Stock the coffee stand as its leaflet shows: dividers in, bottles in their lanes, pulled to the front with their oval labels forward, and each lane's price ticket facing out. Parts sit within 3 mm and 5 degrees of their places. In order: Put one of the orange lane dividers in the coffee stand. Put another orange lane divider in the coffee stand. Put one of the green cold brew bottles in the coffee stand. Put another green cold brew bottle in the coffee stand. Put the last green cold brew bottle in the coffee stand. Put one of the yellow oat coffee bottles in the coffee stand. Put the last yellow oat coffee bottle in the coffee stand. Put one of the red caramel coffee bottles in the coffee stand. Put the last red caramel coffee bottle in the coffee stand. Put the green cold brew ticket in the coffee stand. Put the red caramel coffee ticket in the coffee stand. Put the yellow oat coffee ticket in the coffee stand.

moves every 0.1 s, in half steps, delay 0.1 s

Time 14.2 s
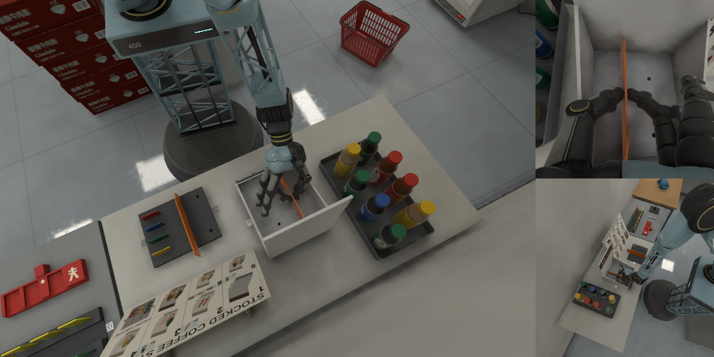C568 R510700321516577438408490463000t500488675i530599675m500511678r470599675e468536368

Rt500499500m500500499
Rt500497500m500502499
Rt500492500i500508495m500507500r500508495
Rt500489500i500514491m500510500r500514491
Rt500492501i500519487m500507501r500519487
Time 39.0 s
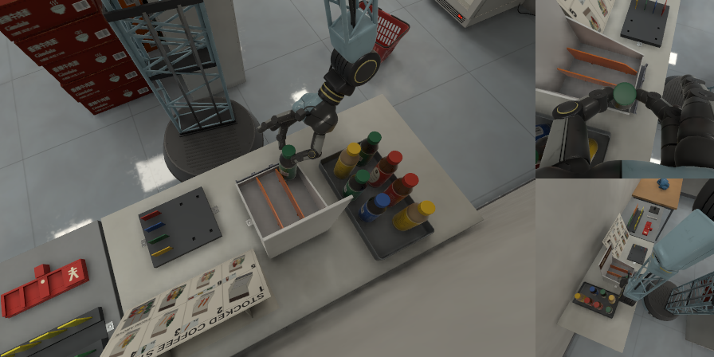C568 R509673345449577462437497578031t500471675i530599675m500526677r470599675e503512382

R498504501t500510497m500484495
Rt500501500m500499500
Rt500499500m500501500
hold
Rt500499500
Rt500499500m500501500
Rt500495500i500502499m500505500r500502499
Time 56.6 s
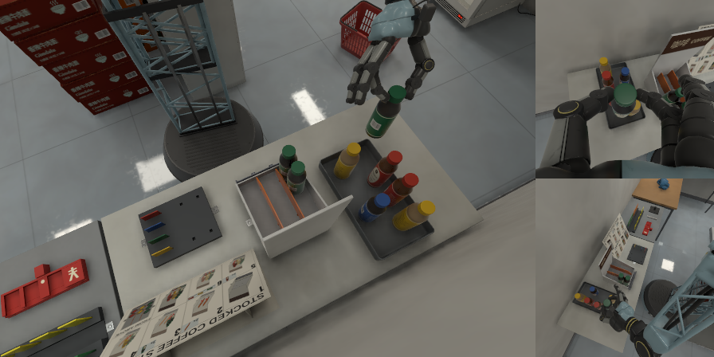C568 R567629357509565425401497487031t500472675i530595676m500526677r470595676e496490392

R421510436500484500500
R416518430500484500500
R411524427500482500500
R406528425500482500500
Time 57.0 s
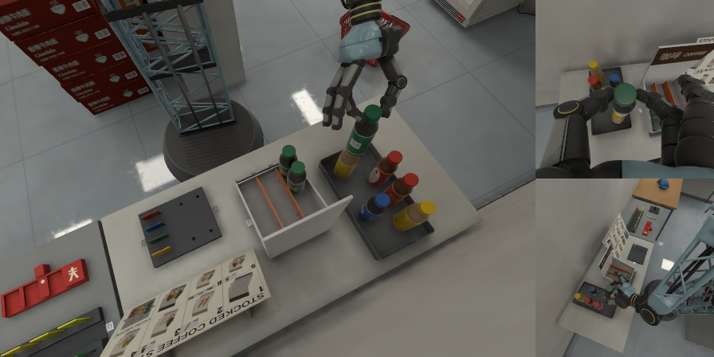C568 R551631344518565426403497475031t500472675i530595676m500526677r470595676e486484383

R408534426500482500500
R416542433500484500500
R428552443500486500500
R444558456500486500500
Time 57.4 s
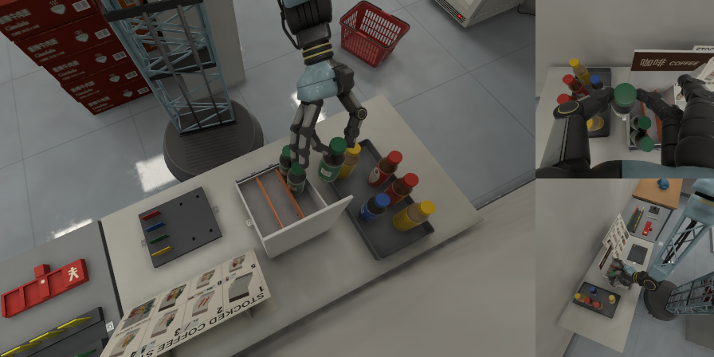C568 R531639328527565429408497462031t500472675i530595676m500526677r470595676e474485370

R457556466500488500500
R469548476500490500500
R479536484500494500500
R487528490500496500500
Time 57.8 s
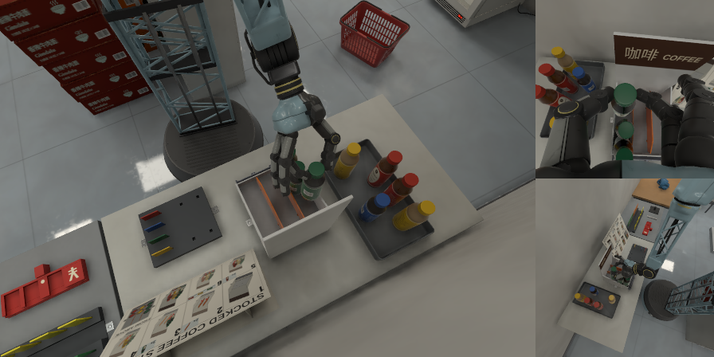C568 R522651320533566432411497454031t500472675i530595676m500526677r470595676e468494358

R493518495
R496512498
R497504500
R498502501
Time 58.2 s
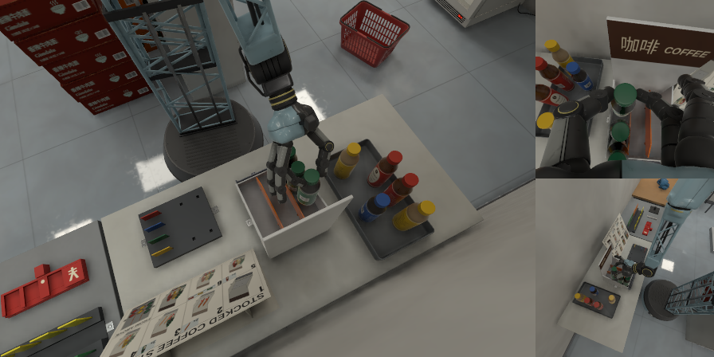C568 R520656319534566433412497452031t500472675i530595676m500526677r470595676e467499355

hold
hold
hold
hold
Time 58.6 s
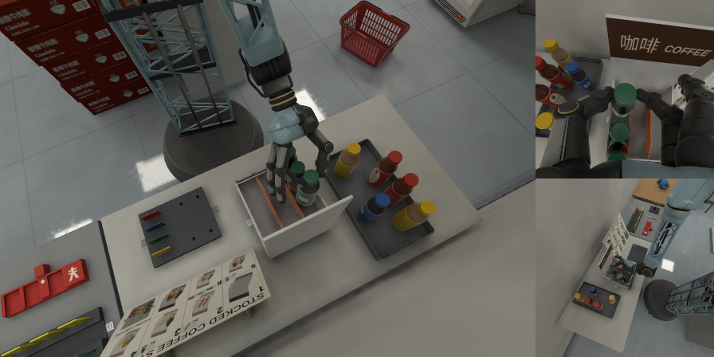C568 R520657319534566433412497452031t500472675i530595676m500526677r470595676e467500355

R500512503500498500500
R500530506
R499548508
R499556508
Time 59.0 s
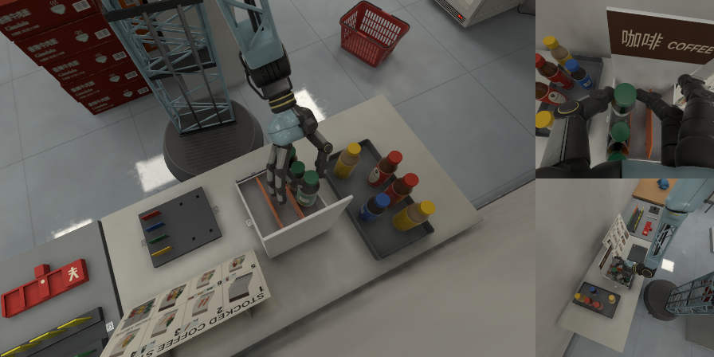C568 R520660319535566433413497451031t500472675i530595676m500526677r470595676e468503353

R497554508
R495544507
R497528505
R498516501
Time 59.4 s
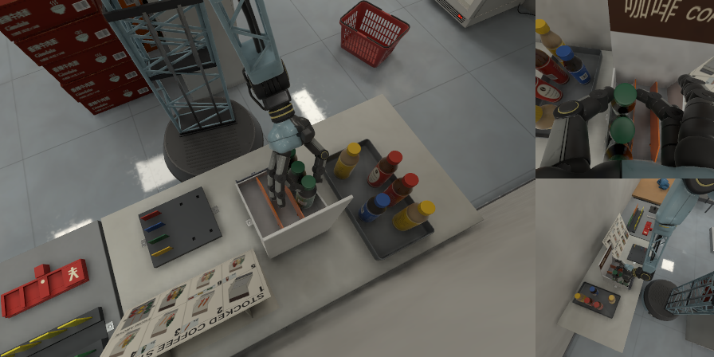C568 R520671321535566433413497451031t500472675i530595676m500526677r470595676e471514350

R498508501
R497502503
hold
hold
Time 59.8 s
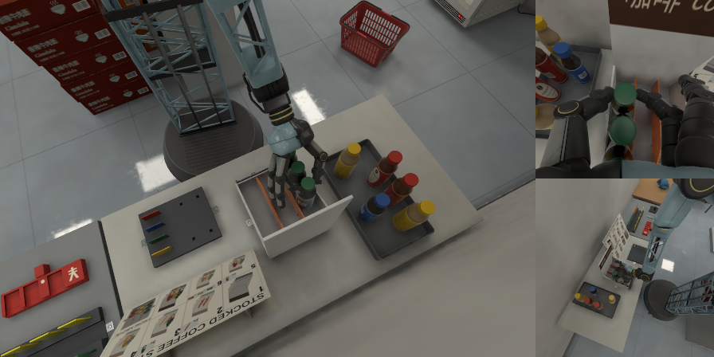C568 R520673321535565433413497451031t500472675i530595676m500526677r470595676e471517349

R498504501t500515495m500476491
Rt500505499m500491498
Rt500499500m500500501
Rm500501500
Rt500499500
Rm500500499
R498500501498500501500t500497500i500502499m500502500r500502499
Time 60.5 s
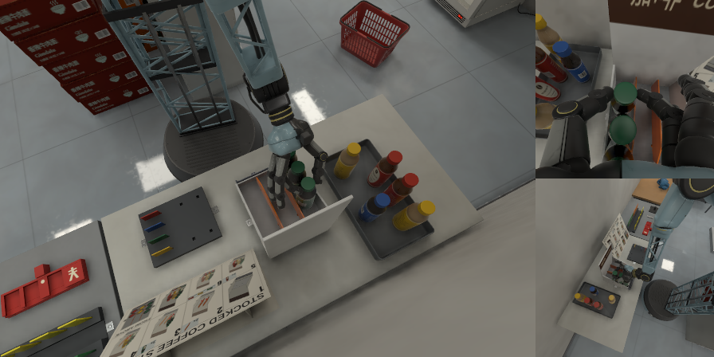C568 R520674321535566433413497451036t500470676i530595676m500529678r470595676e471517349

Rt500494500i500511495m500505500r500511495
R500498500500500500500t500493500i500520489m500506500r500516491
Rt500496500i500520488m500504500r500520488
Ri500516489r500518488
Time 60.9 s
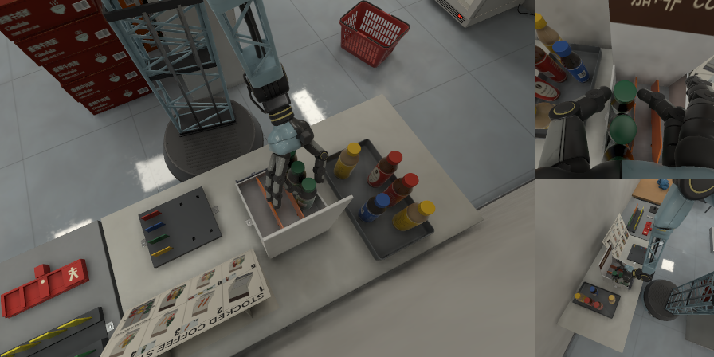C568 R519674321535565433413496451046t500464676i530609669m500534678r470606670e472517349

Ri500511491r500514490
Ri500507494
R500500500i500504496r500504497
Rr500502498
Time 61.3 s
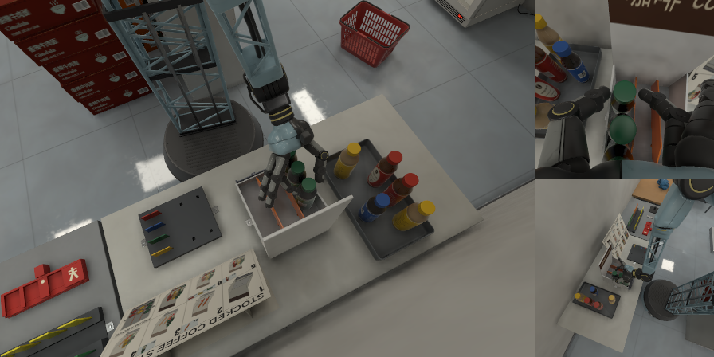C568 R519674321535565433413496451047t500464676i530623659m500534678r470623659e471517349

Ri500502499
R502500499
R502500496
hold
hold
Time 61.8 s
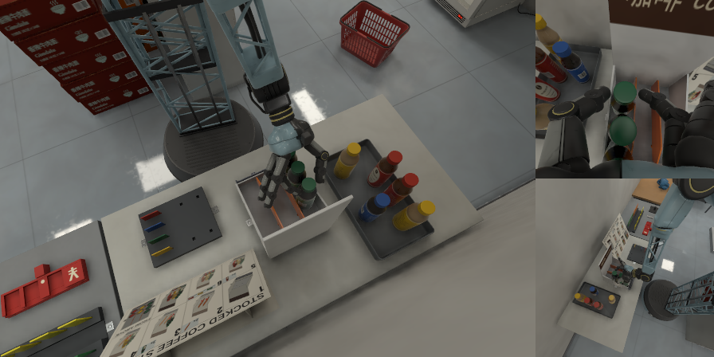C568 R520674321535565433413496451047t500464676i530625657m500534678r470624657e472517349

hold
Rt500503500m500497500
Rt500507500m500493500
Rt500510500m500490500
Rt500505499i500498501m500493498r500499501
Rt500511497i500495504m500483495r500494505
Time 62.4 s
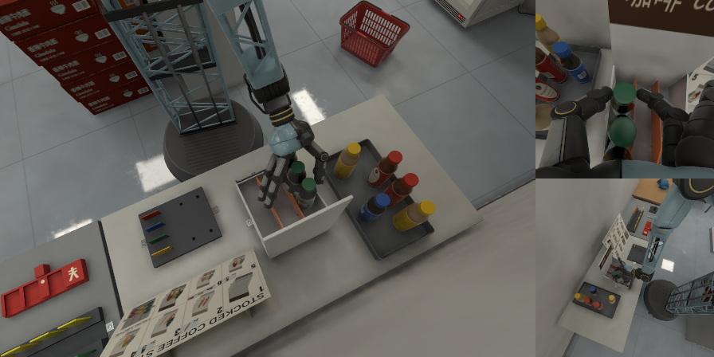C568 R520674321535565433413496451036t500469676i530625657m500529678r470624657e471517349

Rt500518494i500493506m500473489r500493506
R500498500t500520493i500492506m500471488r500492506
R498494501t500521493i500492506m500470488r500492506
Ri500492506r500492506
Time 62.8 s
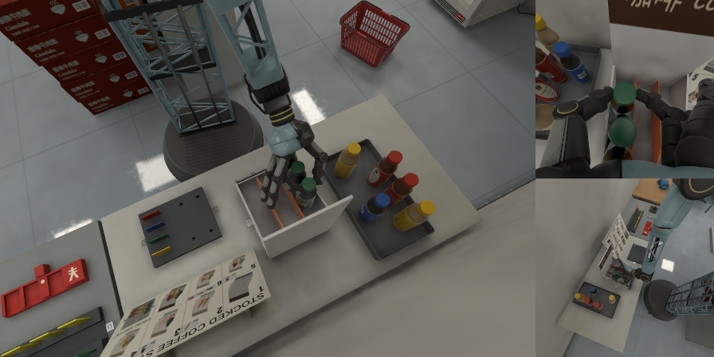C568 R520674321535565433413496451031t500471675i530618662m500526677r470618663e471517349

R496498501i500492505r500492505
R498502501i500492505r500492505
R498502501i500492505r500492505
Ri500492505r500492505
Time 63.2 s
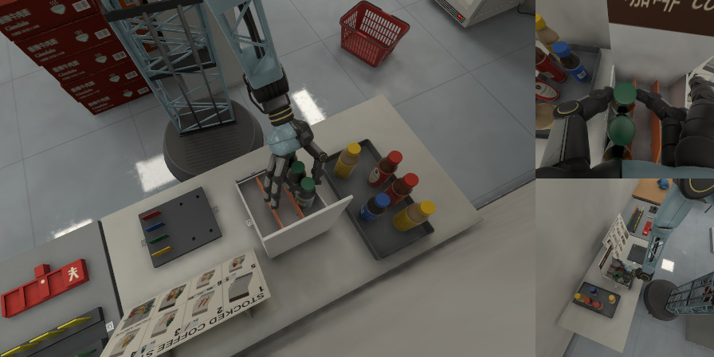C568 R519674321535565433413496451031t500471675i530608669m500526677r470608669e471517349

Ri500492505r500492504
Ri500493504r500493504
Rt500510497i500499500m500484495r500499501
Rt500499500i500504497m500499500r500504498
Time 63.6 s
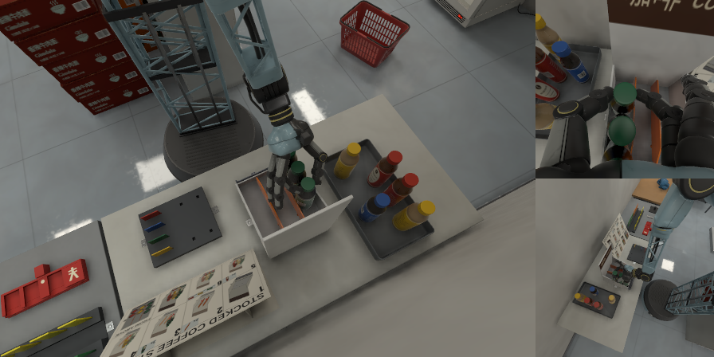C568 R519674321535565433413496451031t500471675i530599675m500526677r470599674e471517349

Rm500501500r500505497
Ri500504498
Rt500500499
Rt500499500m500500499
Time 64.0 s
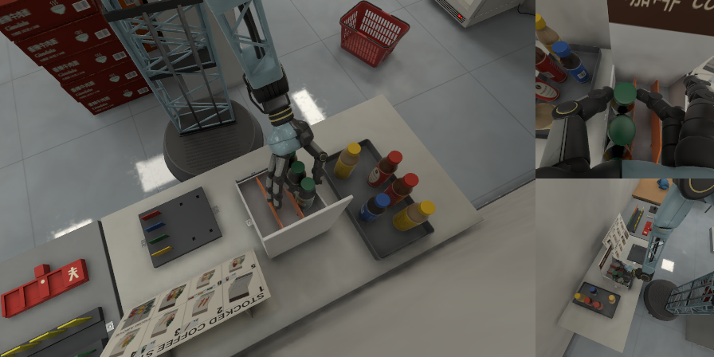C568 R519674321535565433413496451036t500469675i530603672m500528678r470603672e471517349

Rt500495500i500501499m500504500r500502499
Rt500494500i500511493m500506500r500511493
Ri500515490r500515490
Rt500498500i500516489r500515489
Ri500511492r500511491
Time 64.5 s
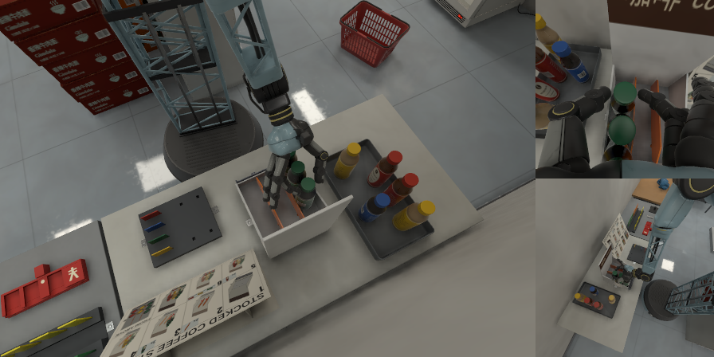C568 R519674321535565433413496451046t500464675i530615665m500534677r470614665e471517349

Ri500507494m500500501r500507494
Rr500505496
Ri500501499
Ri500505496
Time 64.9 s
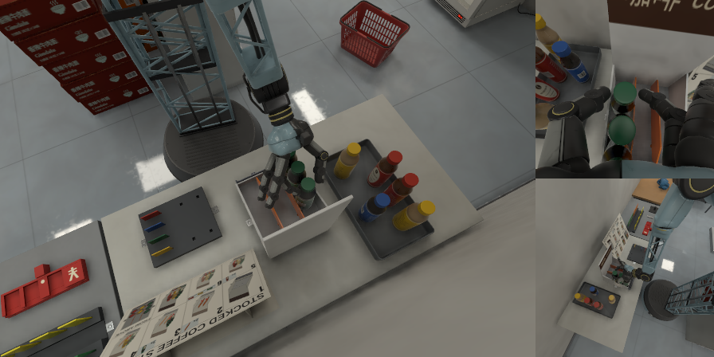C568 R519674321535565433413496451047t500464675i530620661m500534678r470624657e471517349

R500492500t500498501i500505496m500502500e507490508
R500476500e501476510
R503466503501504502500t500498500e498466513
R505466506503510500500e506464519
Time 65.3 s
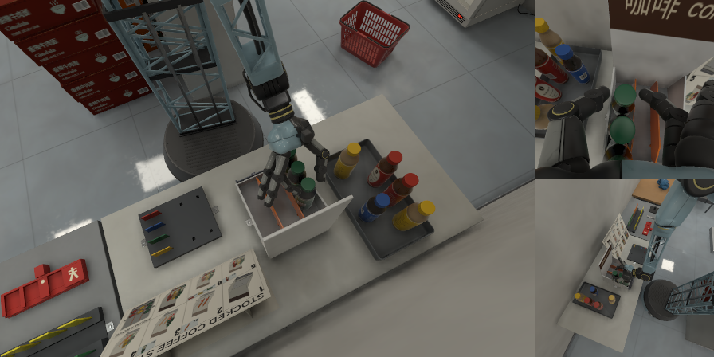C568 R519671321535565433413496452050t500462676i530624658m500536678r470625657e472514350

R523470515506520500500e525466532
R540478529508532503500
R551482538511540504500
R555488545513542502500e533502527
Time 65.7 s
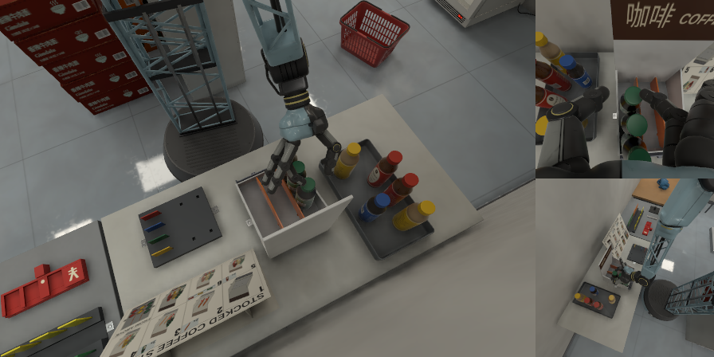C568 R525665325522569431405498468051t500462676i530623658m500536678r470625657e476508357

R558492545513544502500e513524500
R558494545514546504500e503542482
R567492550515552503500e515550490
R575492557517558498500e536552508
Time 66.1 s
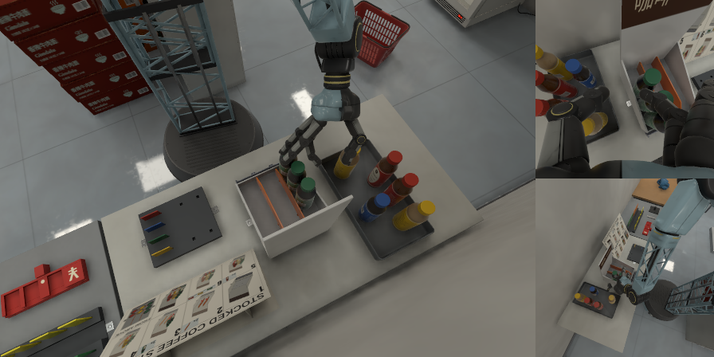C568 R537663335497576435400498501051t500461676i530623658m500536678r470625657e481512358

R579496561519560497500e545552519
R572502557517558496500e541556517
R555516542515550495500
R536528527510538497500
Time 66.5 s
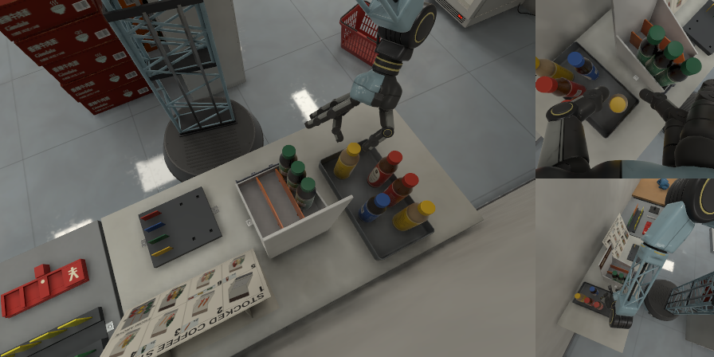C568 R553663348474584452410497544051t500461676i530623658m500536678r470625657e489523361

R519532513506524498500
R507528505504514499500
R500516500
R499506498500502497500
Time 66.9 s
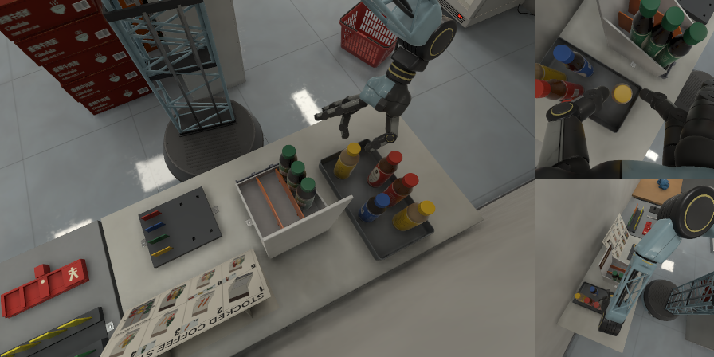C568 R556669351467586461419496559051t500461676i530623658m500536678r470625657e493533362

hold
hold
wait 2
R498502501
R500510500
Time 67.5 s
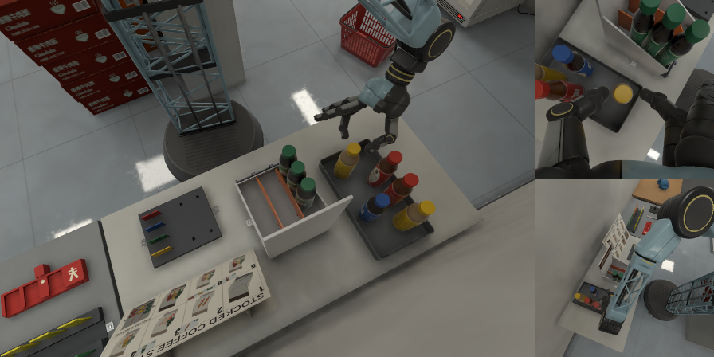C568 R556670351468586461419497559051t500461676i530623658m500536678r470625657e493534362

R500524500501500502500
R500538500
R500546500
R500538500500498500500
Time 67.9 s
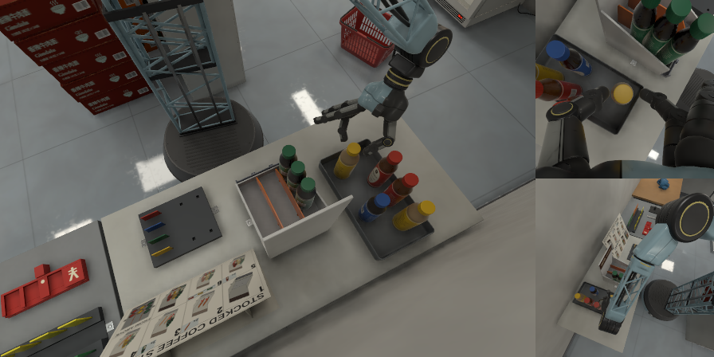C568 R556675351467586461419496559051t500461676i530623658m500536678r470625657e494538362

R498526501
R500512500
hold
hold
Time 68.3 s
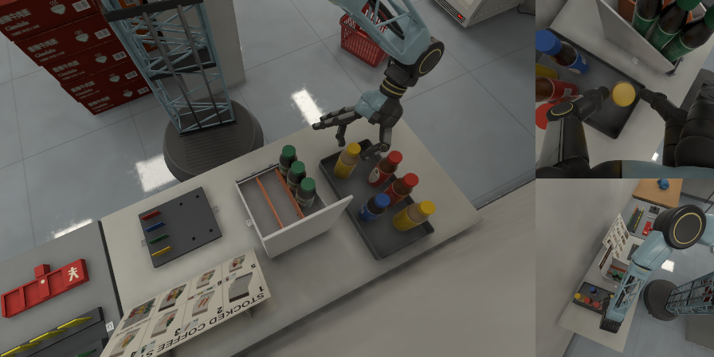C568 R557681351467586461419496558051t500461676i530623658m500536678r470625657e495543363

hold
Rt500503500m500496499
Rt500507500m500492499
Rt500510500m500489500
Rt500501500m500499500
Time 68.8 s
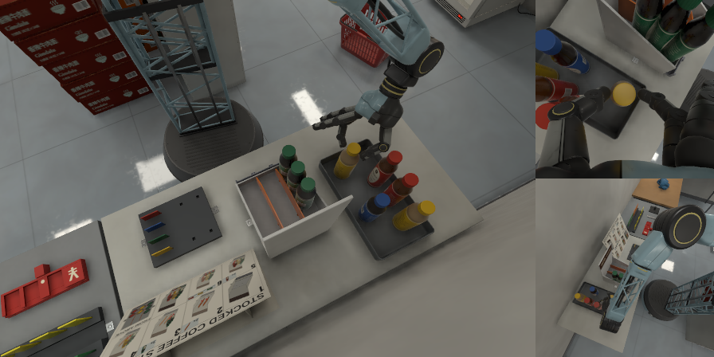C568 R557681351468586461419496558043t500465676i530623658m500531678r470625657e495543363

Rt500506499i500499500m500492498r500497502
Rt500513496i500497503m500481493r500493506
Rt500521493i500494505m500469488r500493506
Rt500521493i500493505r500492506
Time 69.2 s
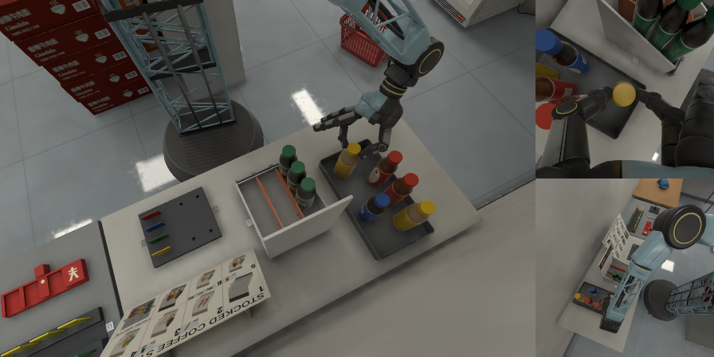C568 R557681351468586461419496558032t500470675i530619662m500525677r470620660e495543363

R500492500i500492506m500471488r500492506
R500480500i500492506r500492505
R500460500500498500500i500492505r500492505
R498438501500494500500i500494504r500492505
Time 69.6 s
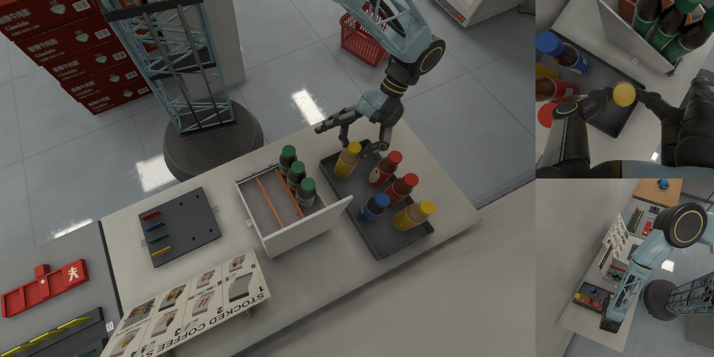C568 R557679351468586461419496558031t500470675i530611668m500525677r470611667e495542363

R498416501500486500500i500497502r500492505
R498402501500476500500i500496502r500492505
R494394500500468500500i500497501r500492504
R486390499500464500500i500498501r500492504
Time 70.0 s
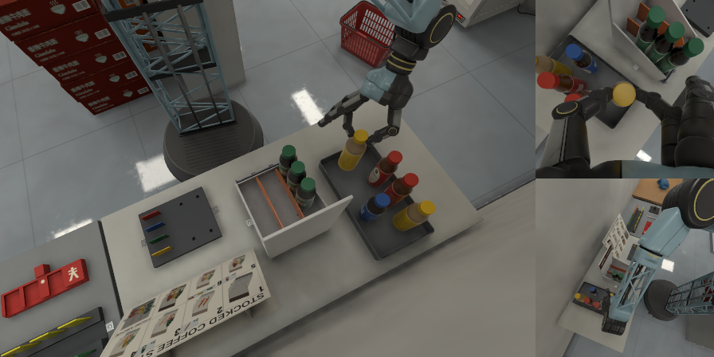C568 R557660351474586457411496546031t500470675i530604672m500525677r470601673e491527362

R471394494500456500500i500496502
R454404489500448500500
R437416485501442502500
R426426482501438502500i500497501e388402480
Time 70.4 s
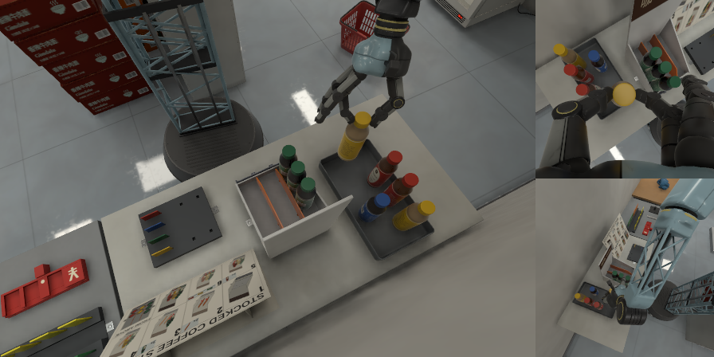C568 R549639349491586450401497511031t500470675i530600674m500525677r470595676e477503360

R422438480500438500500e379410482
R418450478502440499500i500497501e379418491
R418456478503442500500i500497501
R418460478500444500500
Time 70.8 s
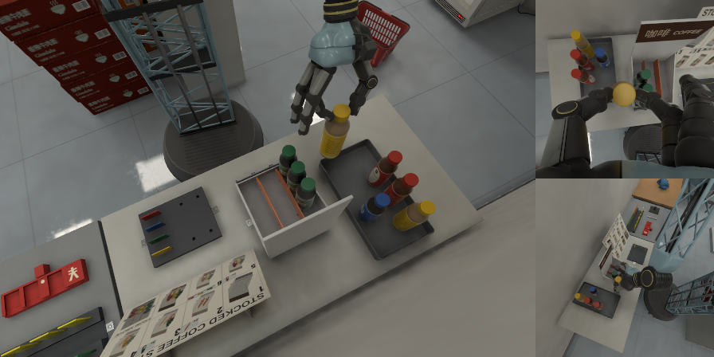C568 R533627345515586452407496465031t500471675i530597675m500525677r470595676e452483357

R419464477500444500500
R419468477503446500500
R421468476503446500500
R423472474502444499500
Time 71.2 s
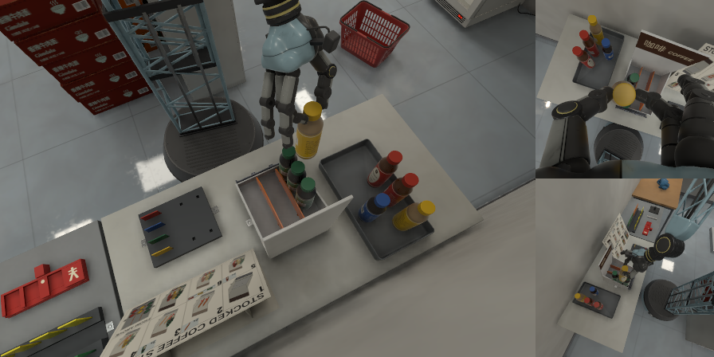C568 R516619341533587463429496429031t500471675i530595676m500525677r470595676e426468359

R424482476502442499500
R429498476502442499500
R439518478502446499500
R452540481502450499500
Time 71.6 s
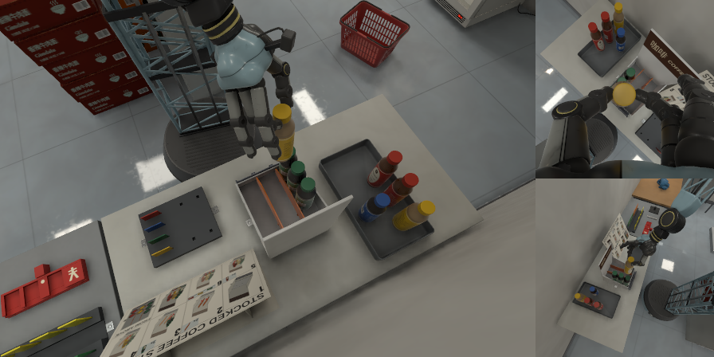C568 R500617337546587480466496406031t500471675i530595676m500525677r470595676e407461364

R466566485500452500500
R478584487501456502500
R487592490503460500500
R490588495500466500500
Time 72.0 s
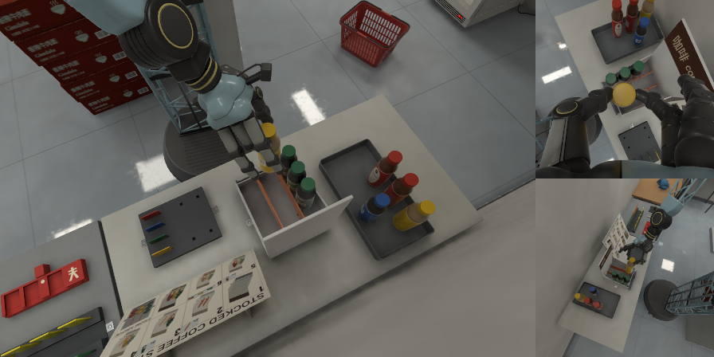C568 R494633334549587499502497400031t500471675i530595676m500525677r470595676e401472354

R493576498500474500500
R497560500500480500500
R500542500500486500500
R499528498500490500500
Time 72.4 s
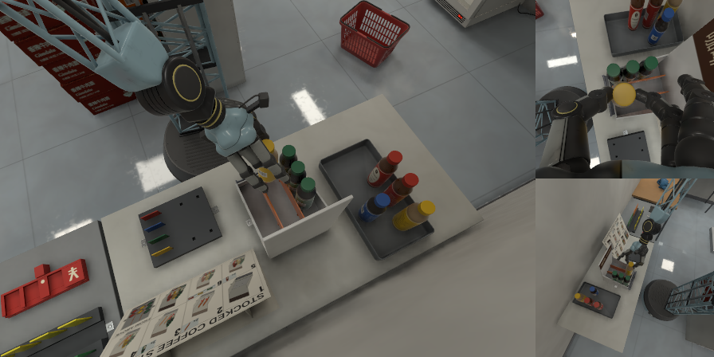C568 R493649334549587509521498402031t500471675i530595676m500525677r470595676e402488342

R497516500
R499508498498498501500
R500502500
hold
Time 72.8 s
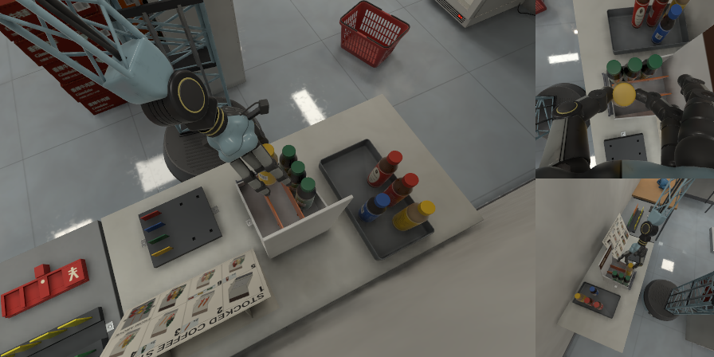C568 R492652334548587510525497403031t500471675i530595676m500525677r470595676e403492340

hold
R498498501
hold
hold
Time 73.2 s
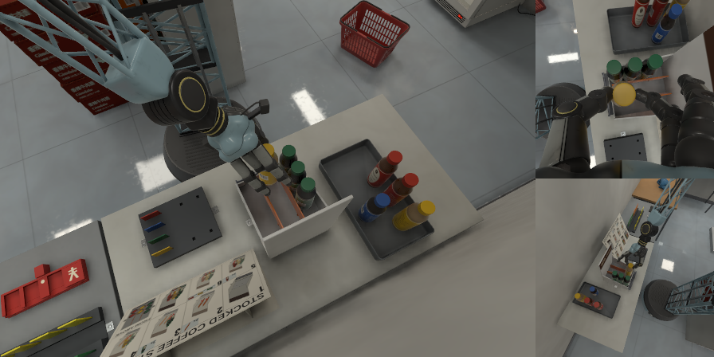C568 R492653334548587510525497403031t500471675i530595676m500525677r470595676e403492340

hold
R501512504
R501528510499498498500
R499546511
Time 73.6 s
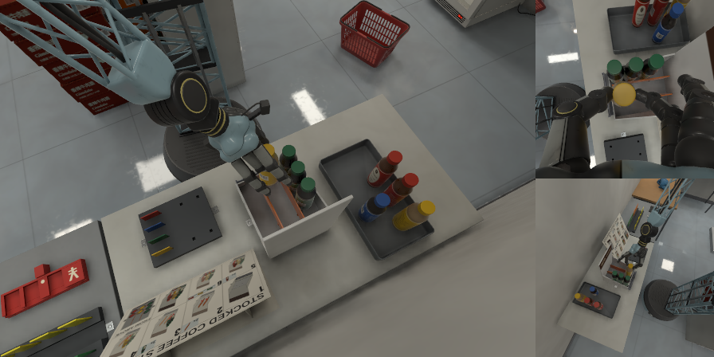C568 R493655335548587510525497403031t500471675i530595676m500525677r470595676e403493339

R497556508
R497554508
R497544508
R497530505
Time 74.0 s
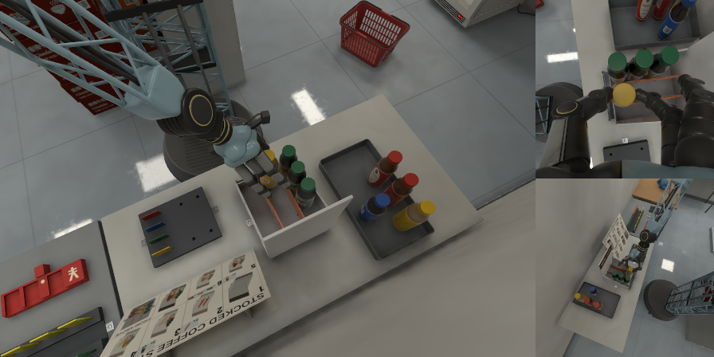C568 R493666337549587511526497404031t500471675i530595676m500525677r470595676e402505334

R496516501
R499506498
hold
hold
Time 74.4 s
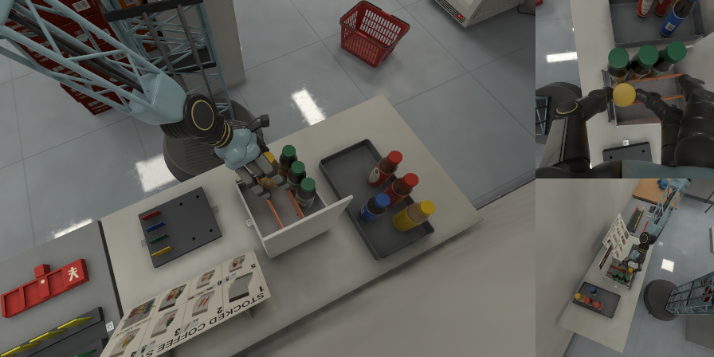C568 R492670337549587510526497404031t500471675i530595676m500525677r470595676e401510332

hold
R498504501t500516495m500477492
Rt500506499m500491498
Rt500499500m500500501
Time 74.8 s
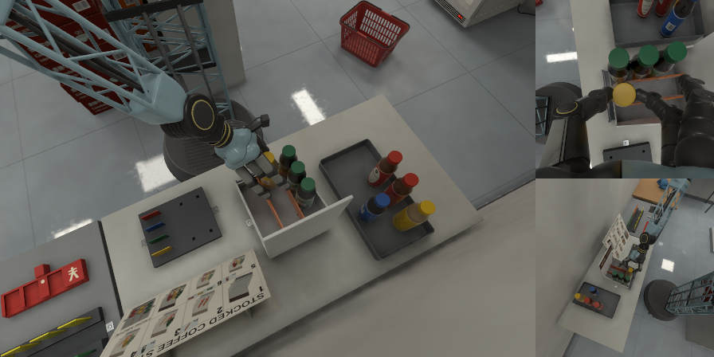C568 R492670338549587510526497404031t500470675i530595676m500525677r470595676e401510332

Rm500501500
R500504500t500499500
Rt500499500m500500499
R500500500t500498500m500502500
Rt500496500m500504500
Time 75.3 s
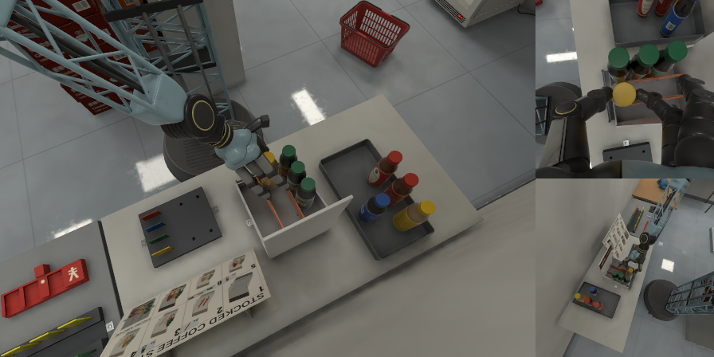C568 R492670337549587510526497404036t500468675i530595676m500527677r470595676e401510332

Rt500496500
Ri500508496m500503500r500508496
Rt500499500i500517491m500503500r500518490
Ri500517491r500520488
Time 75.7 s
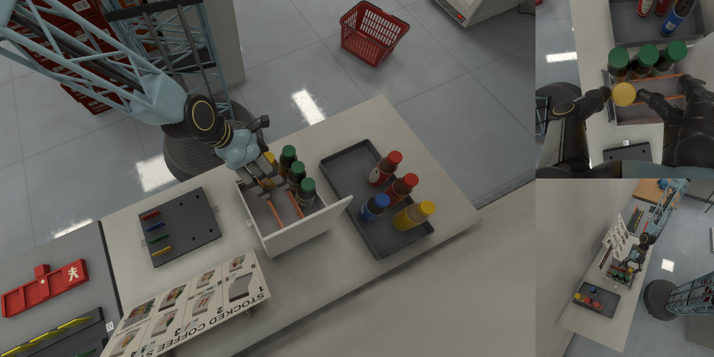C568 R492670337549587510526497404044t500464675i530599674m500531677r470599674e401510332

Ri500516489m500502501r500518488
Ri500514489r500513490
Ri500511491r500509493
R500498500t500498500m500502500
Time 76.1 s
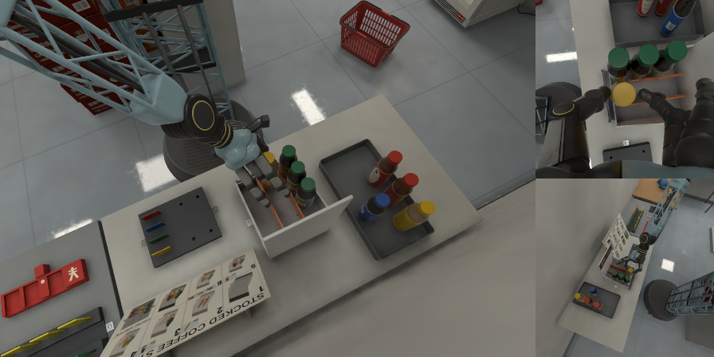C568 R492670337549587510526497404046t500464675i530619661m500534678r470620661e401510332

R500484500t500497500i500503497m500503500r500503498
R500464500i500502499r500501499
R500438500500502500500
R500416500500504500500r500501499
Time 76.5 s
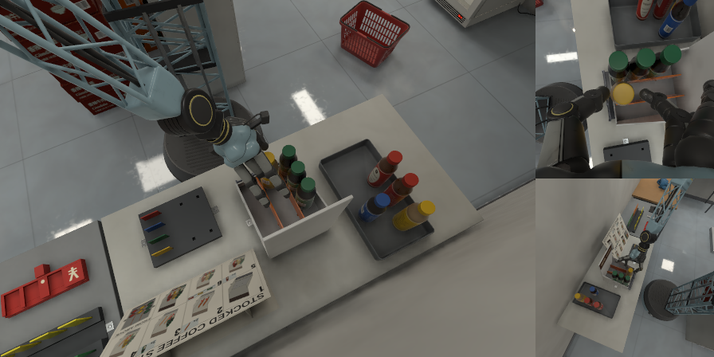C568 R492665337549587510526497403051t500462675i530625657m500536678r470623658e401506333

R500400500500506503500
R501392502500508503500
R506390500501508502500
R509394498501508502500
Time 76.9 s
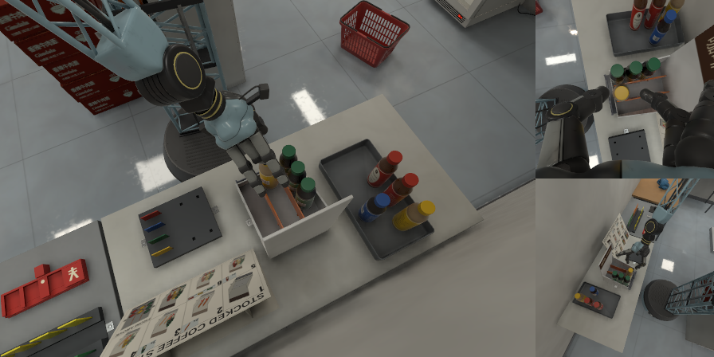C568 R492643337548587507520496402052t500462675i530625657m500537678r470623658e402485344

R523412493501508502500
R543440489501508502500
R568472481501510502500
R588498474501514502500
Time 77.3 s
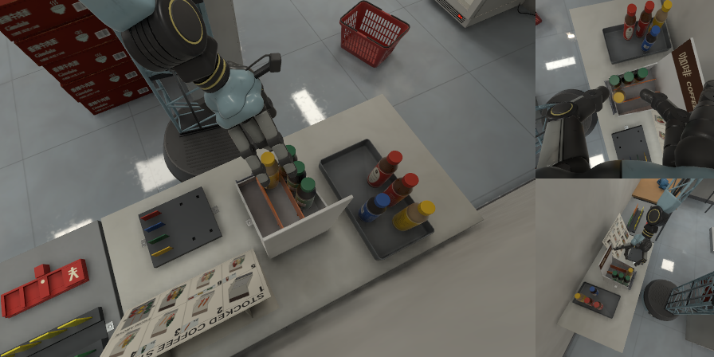C568 R499626335548588504513497401052t500462675i530625657m500537678r470624658e409468357

R604516471500516503500e593524494
R614524468498516501500e600534491
R620528465498518501500e608540494
R623530465498518504500e611542500
